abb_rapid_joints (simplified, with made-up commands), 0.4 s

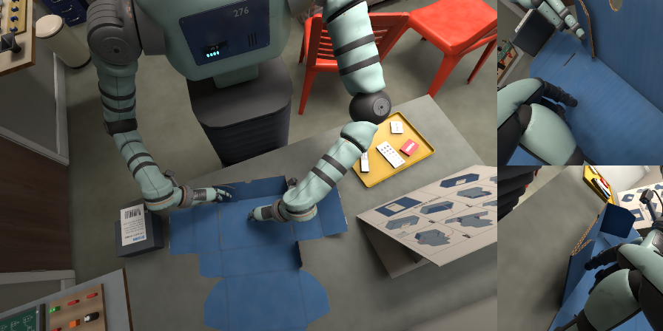R joints 3 31 -16 109 92 -91 -33, 323 -177 35, 2 7 -100, 14 99 7, 62, tips 13 -10 103, 13 92 102, 5 37 63. L joints 55 21 -72 69 104 -55 -40, 417 -35 10, 0 -1 -100, 13 99 -1, 63, tips 13 13 102, 13 -89 104, 5 -37 62. Torso joints 328. Base. Camera 555 -33 803, -38 -1 -93, 25 96 -11
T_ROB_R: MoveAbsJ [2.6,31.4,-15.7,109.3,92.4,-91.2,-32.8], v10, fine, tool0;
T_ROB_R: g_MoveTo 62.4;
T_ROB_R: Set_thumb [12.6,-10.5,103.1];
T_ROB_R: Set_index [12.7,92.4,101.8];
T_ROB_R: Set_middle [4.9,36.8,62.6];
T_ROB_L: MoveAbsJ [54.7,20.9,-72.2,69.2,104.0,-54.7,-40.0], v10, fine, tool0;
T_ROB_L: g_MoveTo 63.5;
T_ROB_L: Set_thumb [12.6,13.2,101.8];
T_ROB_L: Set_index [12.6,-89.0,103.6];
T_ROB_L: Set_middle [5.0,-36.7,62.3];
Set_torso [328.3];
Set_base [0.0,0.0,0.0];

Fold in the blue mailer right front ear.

T_ROB_R: MoveAbsJ [5.4,33.4,-14.8,107.9,95.8,-92.4,-31.9], v60, fine, tool0;
T_ROB_R: g_MoveTo 57.4;
T_ROB_R: Set_thumb [12.6,-10.8,103.7];
T_ROB_R: Set_index [13.0,81.2,105.0];
T_ROB_R: Set_middle [4.9,36.8,62.7];
T_ROB_L: MoveAbsJ [53.7,19.7,-72.2,66.6,104.0,-54.3,-42.1], v30, fine, tool0;
T_ROB_L: g_MoveTo 48.2;
T_ROB_L: Set_thumb [12.7,6.3,102.7];
T_ROB_L: Set_index [13.3,-74.6,107.2];
T_ROB_L: Set_middle [5.0,-36.8,62.7];
Set_torso [327.4];
Set_base [0.1,-0.1,0.0];
